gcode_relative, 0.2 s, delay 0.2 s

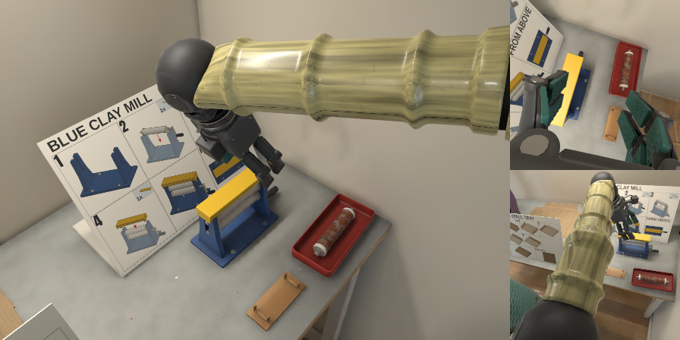R 749 30 250, 32 -30 -90, -68 -74 0, 80. Base. Camera 244 31 710, 72 -1 -69, -2 -100 0

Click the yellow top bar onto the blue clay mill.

M2
